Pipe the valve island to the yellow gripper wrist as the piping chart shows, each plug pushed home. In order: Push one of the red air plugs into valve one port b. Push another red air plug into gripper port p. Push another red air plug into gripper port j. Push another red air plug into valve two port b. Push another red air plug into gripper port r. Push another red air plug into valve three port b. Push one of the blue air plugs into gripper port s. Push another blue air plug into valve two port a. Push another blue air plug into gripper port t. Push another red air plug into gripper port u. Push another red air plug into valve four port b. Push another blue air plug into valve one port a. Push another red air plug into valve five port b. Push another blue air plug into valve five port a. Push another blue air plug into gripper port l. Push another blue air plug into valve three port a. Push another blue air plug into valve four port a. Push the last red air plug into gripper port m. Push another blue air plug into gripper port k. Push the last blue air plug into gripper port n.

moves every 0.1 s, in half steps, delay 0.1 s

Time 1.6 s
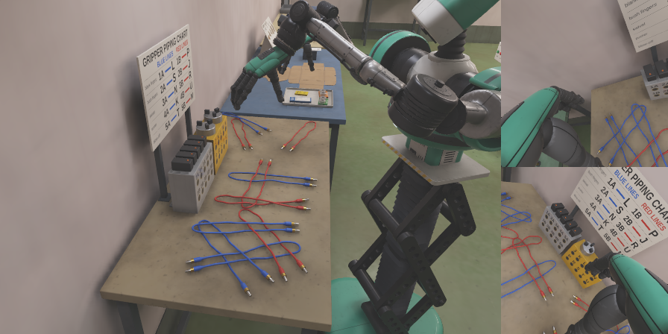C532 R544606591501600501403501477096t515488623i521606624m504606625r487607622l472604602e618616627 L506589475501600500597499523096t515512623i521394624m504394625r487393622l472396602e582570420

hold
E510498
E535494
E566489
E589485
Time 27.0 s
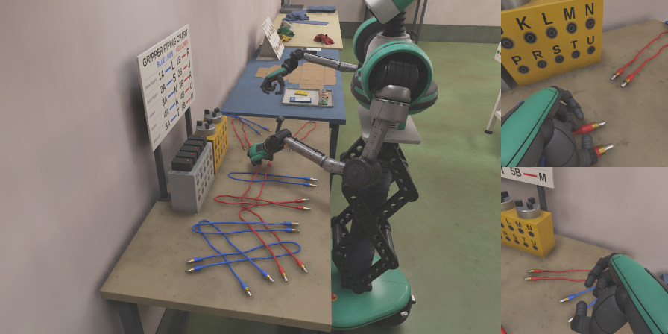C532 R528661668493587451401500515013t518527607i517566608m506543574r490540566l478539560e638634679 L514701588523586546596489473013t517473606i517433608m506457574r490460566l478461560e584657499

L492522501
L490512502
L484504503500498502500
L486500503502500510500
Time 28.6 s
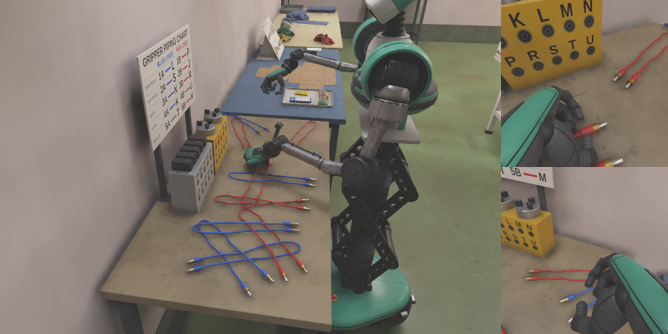C532 R528661668493587451401500515013t517527607i517566608m506543574r490540566l478539560e638634679 L510704589513587548597500475013t517473606i517433608m506457574r490460566l478461560e588658499

L506510499500494500500t500497500i500503500
L504512499t500495500i500505500
L500508500
Li500505500
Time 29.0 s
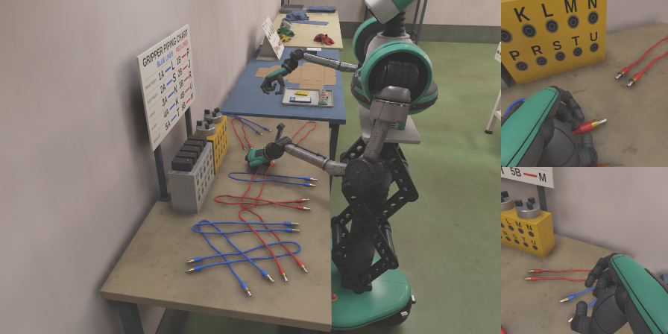C532 R528661668493587451401500515013t517527607i517566608m506543574r490540566l478539560e638634679 L511706588511587549598500478008t517470606i518436608m506457574r490460566l478461560e590658500

L500504500i501505500
Lt500498500i501505500
Lt500497500i501505500
Lt500501500i500501500
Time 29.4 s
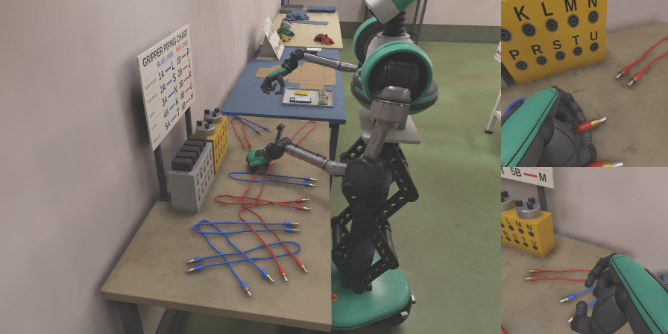C532 R528661668493587451401500515013t517527607i517566608m506543574r490540566l478539560e638634679 L511706588511587549598500478003t518468606i519441608m506457574r490460566l478461560e590658500

Lt500492496i501508495m500500498r500500499l501500499
L500502500t501483491i503516490m500500497r500500497l501500497
L502498500t502478487i504520486m500500497
L502488500t502481490i504518489m500500497r500500497l501500497
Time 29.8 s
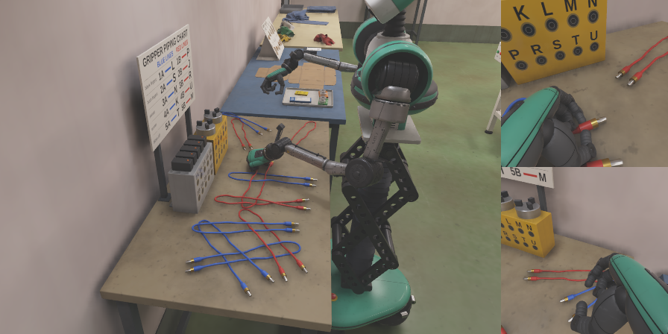C532 R528661668493587451401500515013t517527607i517566608m506543574r490540566l478539560e638634679 L511706588511587549598500478001t518466605i519443607m506457571r490460563l479461557e590658500

L500470500t502485492i503515491m500500497r500500497l501500498
L500452498t501490495i502511494m500500497l500500498
L497434496502498500500t501491496i502510495m500500497r500500497l500500498
L496424489502494500500m500500497l500500498
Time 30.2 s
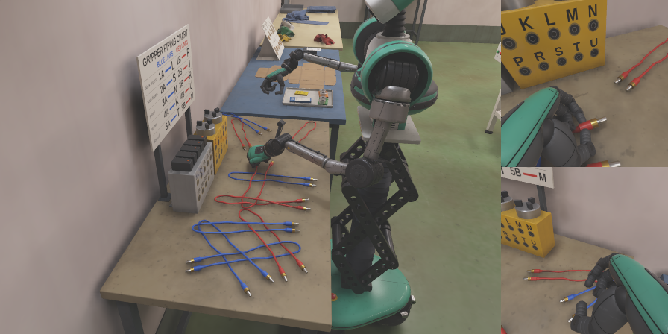C532 R528661668493587451401500515013t517527607i517566608m506543574r490540566l478539560e638634679 L511699588511587549598500478001t518466606i519443608m506457568r490460561l479460555e590658499

L490432469500482500500t501489495i502511494m500500497r500499497l500499498
L482448448498470498500m500500497l500499498
L477462431500458498500t502487493i502514491r500499498l500499498
L470470418500450498500t502485492i501515490m500499498r500499498
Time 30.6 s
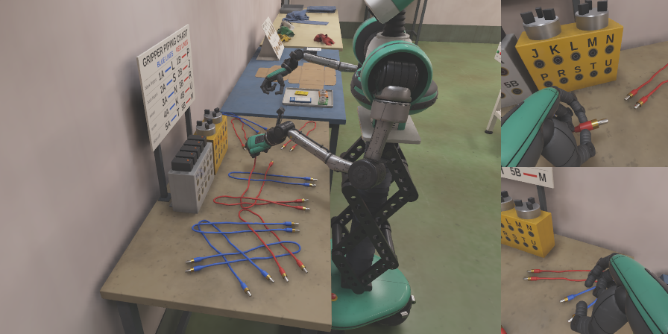C532 R528661668493587451401500515013t517527607i517566608m506543574r490540566l478539560e638634679 L508686580503587550600500495001t517466606i521443608m507457564r490459558l479460552e594659498

L469476412500446498500t503483490i502517489l500499499
L467476413500446498500t503481489i504518488m500499499r499499499
L467478413500446498500t503479487i504520486r499498499
L469480412500446498500e501500504
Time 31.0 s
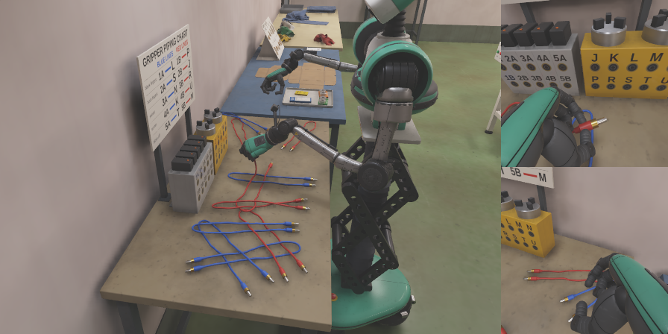C532 R528661668493587451401500515013t517527607i517566608m506543574r490540566l478539560e638634679 L501680562485586548594498533001t518465606i519444608m506455563r490458556l478458551e600660501

L469488412500446498500i504520486r500499500e488498490
L467496411500446498500e488500502
L467506413500446498500e487500508
L468512415500446498500e480496500
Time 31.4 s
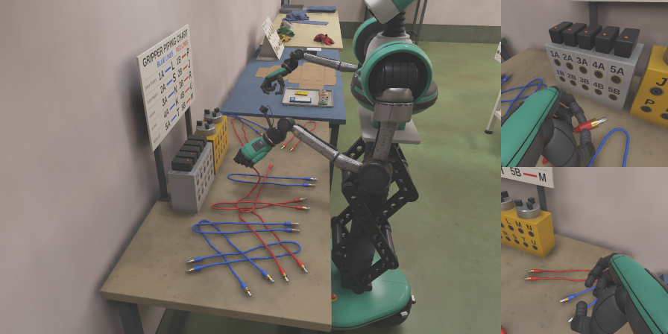C532 R528661668493587451401500515013t517527607i517566608m506543574r490540566l478539560e638634679 L494678543469587539574497567001t518465606i519444608m506455563r490457556l478458551e599660501

L468514415500446498500e476496502
L466514415500446500500t503481489i504518488e474498511
L466516417502448500500t503479487i504520486e467496506
L465516421502450500500t503481489i504518488e458492502
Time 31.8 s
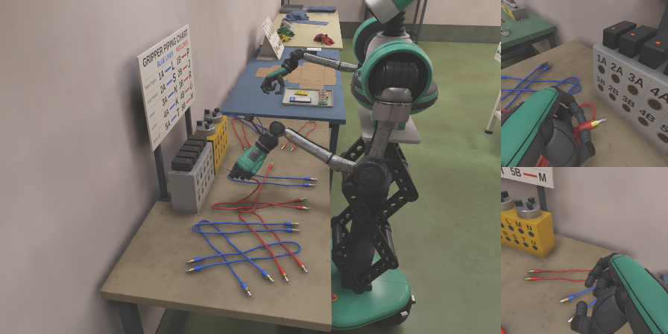C532 R528661668493587451401500515013t517527607i517566608m506543574r490540566l478539560e638634679 L485681522455587523538496592001t518465606i519444608m506455563r490457556l478458551e593659501

L460518436500458498500t502480488i504519487e453490509
L451522456500468498500t503479487i505520486
L446528482500482500500e448486516
L445534500e447482500
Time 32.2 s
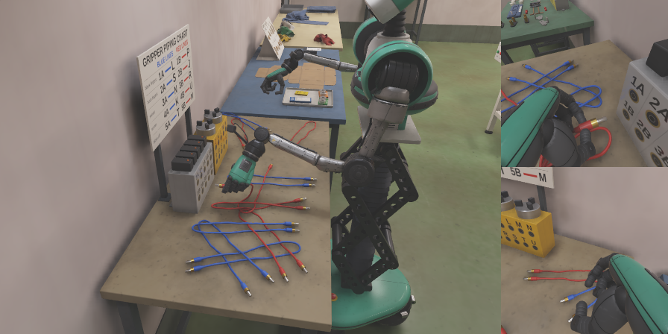C532 R528661668493587451401500515013t517527607i517566608m506543574r490540566l478539560e638634679 L475686511452587512515495599001t518465606i519444608m506455563r490457556l478458551e582657504

L456538504e459484498
L471540506500500500500e474490505
L485532505
L493522503
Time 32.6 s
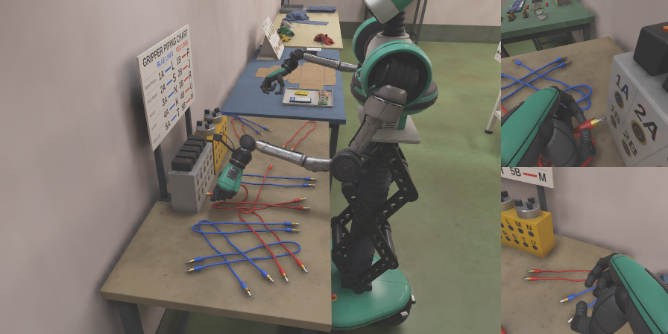C532 R528661668493587451401500515013t517527607i517566608m506543574r490540566l478539560e638634679 L468694512452587511514495599001t519465605i518443608m506455563r490457556l478458551e575654505

L498512502
Lt501481489i504519487
L500500500t500486492i503515490m500499499r500499499l500499499
Lt500490495i502511493m500499498
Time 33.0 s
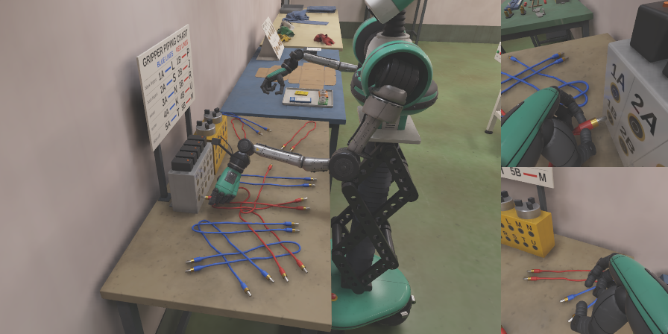C532 R528661668493587451401500515013t517527607i517566608m506543574r490540566l478539560e638634679 L468696512452587511514495599001t518465606i519443608m506455563r490457556l478458551e575654505

Lt500491496i502510494m500499499
hold
Lm500500501r500501500
hold
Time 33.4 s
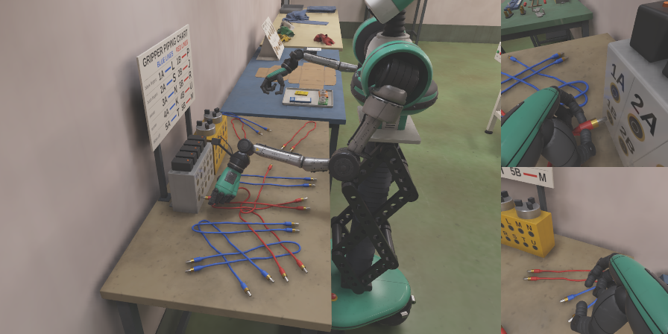C532 R528661668493587451401500515013t517527607i517566608m506543574r490540566l478539560e638634679 L467696512452587511514495599002t518466606i520443608m506454562r490456555l478457550e575654505

hold
hold
hold
hold
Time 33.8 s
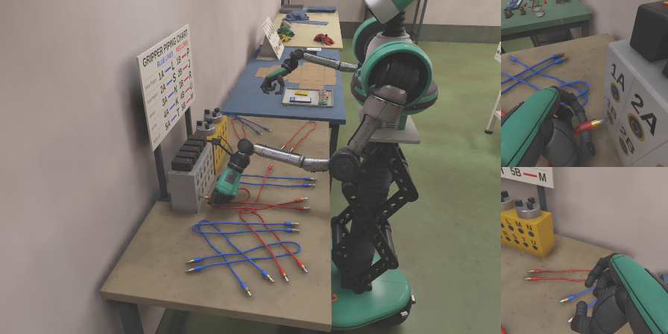C532 R528661668493587451401500515013t517527607i517566608m506543574r490540566l478539560e638634679 L467696512452587511515495599002t518466606i520443608m506454562r490457555l478457550e575654505

hold
L500500500500500498500
L500500498499500494500
L500500498499500492500
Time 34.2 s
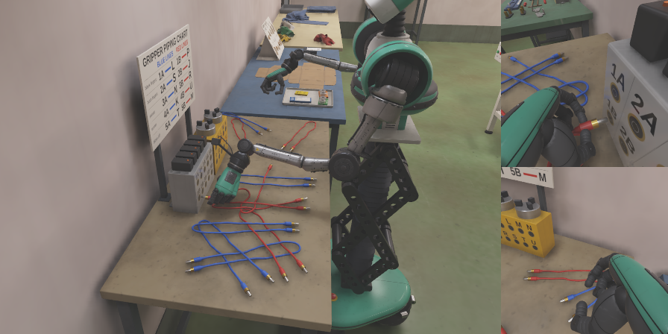C532 R528661668493587451401500515013t517527607i517566608m506543574r490540566l478539560e638634679 L467696512453587511514495599002t518466606i520443608m506454562r490457555l478457550e575654505

L500500498499500492500
L500500498
Lt501489495i501512493l501501501
Lt501491496i500511494
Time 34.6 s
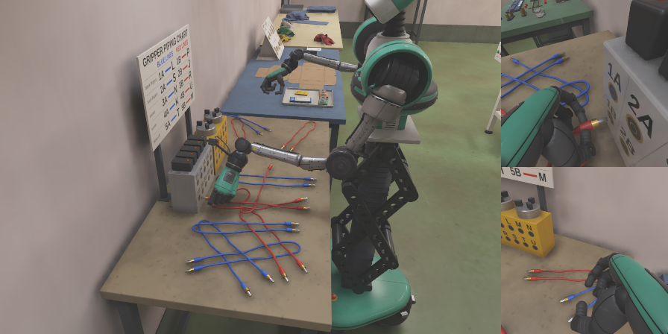C532 R528661668493587451401500515013t517527607i517566608m506543574r490540566l478539560e638634679 L468696512457589510514495599002t518466606i520443608m506454562r490457555l478457550e573653506

hold
hold
hold
hold
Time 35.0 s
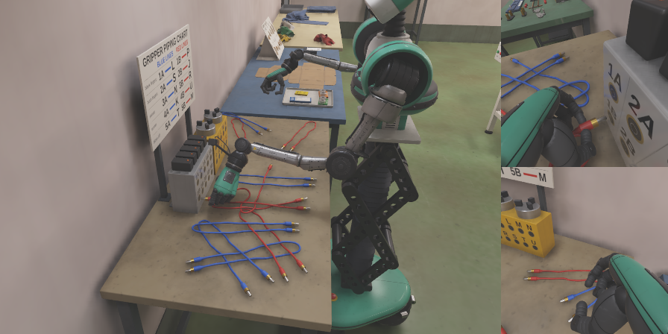C532 R528661668493587451401500515013t517527607i517566608m506543574r490540566l478539560e638634679 L468696512456589510514495599002t519466606i518443608m506454562r490457555l478458551e573653506

hold
hold
hold
hold
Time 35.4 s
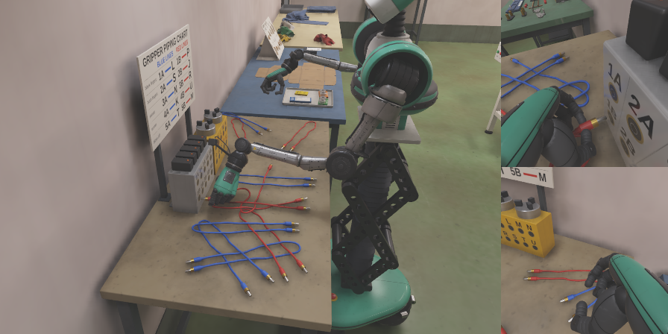C532 R528661668493587451401500515013t517527607i517566608m506543574r490540566l478539560e638634679 L468696512456589510514495599002t519466606i518443608m506454562r490457555l478458551e573653506

hold
L500500500500506500500
L500500498500510500500
L498500498500514500500t500489494i503511493
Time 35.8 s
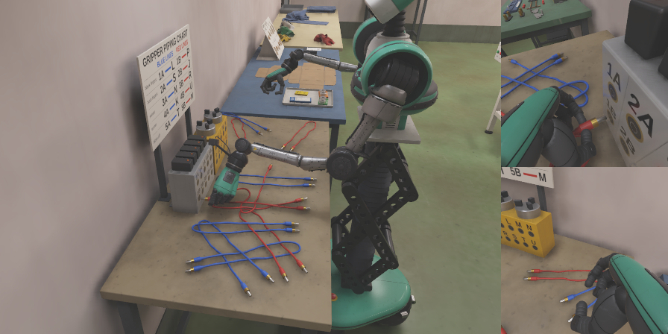C532 R528661668493587451401500515013t518527607i517566608m506543574r490540566l478539560e638634679 L468696512457590512518495598002t519466606i518443608m506454562r490457555l478458551e574653505

L494498499500514500500t499490495i502510494
L488496500
L484496503500502502500t501490495
L485496505501496504500t502488494i502512492
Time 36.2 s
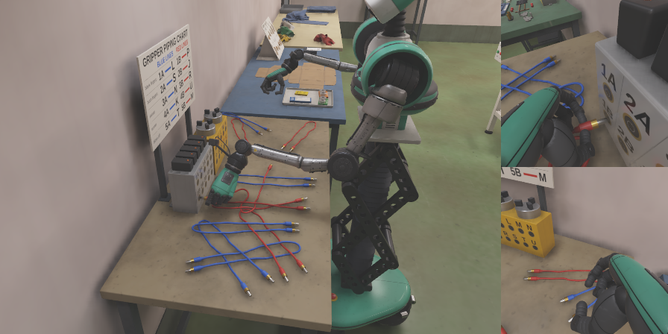C532 R528661668493587451401500515013t517527607i517566608m506543574r490540566l478539560e638634679 L465696512457589514523495597002t518466606i518443608m506454562r490457555l478458551e573653504

L488498502501494504500t502486493i503514491
Lt502484491i504516490
Lt502482490i504518489
Lt503480488i505519486
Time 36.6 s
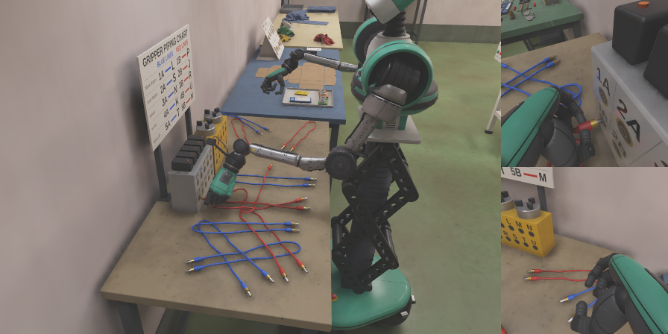C532 R528660668493587451401500515013t518527607i517566608m506543574r490540566l478539560e638634679 L464696512456589514521495598001t517465606i518443608m506454562r490457555l478458551e572653505

Lt503479488i505520486
hold
L494496501500498500500
L490494502
L484494503500498500500
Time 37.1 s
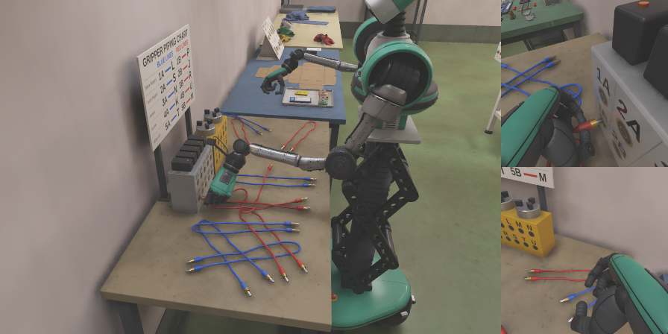C532 R528661668493587451401500515013t517527607i517566608m506543574r490540566l478539560e638634679 L464696512456589513520495598001t517465606i518443608m506454562r490457555l478458551e571652506

L481496506500498500500
L475494507500496502500
L469494508500496502500
L471494508
